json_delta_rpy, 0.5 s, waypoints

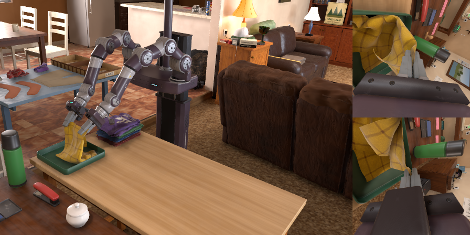R 688 -65 957, 78 16 -60, 61 -1 79, 5. L 696 61 955, 79 -16 -60, 60 -1 80, 7. Base. Camera 1645 1269 1711, -75 -52 -40, -58 81 5

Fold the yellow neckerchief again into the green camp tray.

{"right": {"position": {"x": 1.3, "y": 5.1, "z": 59.2}, "rotation": {"roll": 0.5, "pitch": -4.9, "yaw": 1.1}, "grip": 0.01}, "left": {"position": {"x": -0.8, "y": 5.1, "z": 58.5}, "rotation": {"roll": 0.1, "pitch": -5.1, "yaw": -0.4}}, "base": {"forward": 0.0, "left": -0.1, "turn_left": 0.0}}
